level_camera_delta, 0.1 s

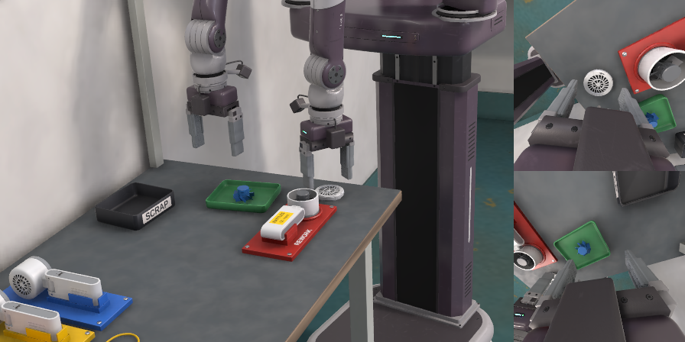R -127 632 1612, 1 100 0, -80 1 60, 92. L 91 707 1583, -2 100 0, -90 -2 -44, 78. Base. Camera 750, -3 40 92, 100 7 0

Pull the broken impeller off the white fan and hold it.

R510501492500498500460 L494475487503509507500 B500500500
